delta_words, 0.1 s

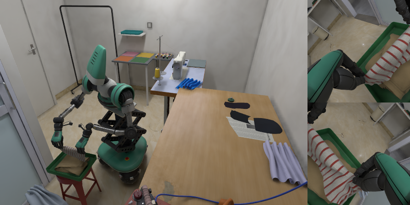R -776 1104 1166, 0 100 -1, 3 -1 -100, 0, tips 17 43 124, 20 57 127, 5 52 126, -12 47 121, -28 49 110. L -584 1101 1104, 0 100 0, 56 0 83, 0, tips 15 -38 126, 20 -51 126, 7 -50 127, -13 -47 122, -27 -49 110. Base. Camera 1731, -1 51 86, 100 1 0

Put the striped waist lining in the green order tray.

R right 4 down 9 away 12 tipaway 0t501528486i499478491m500491496r500500500l500500500 L right 6 down 10 away 12 tipaway 0t504466484i499515493m498511494r500499500l500500500 B500500500
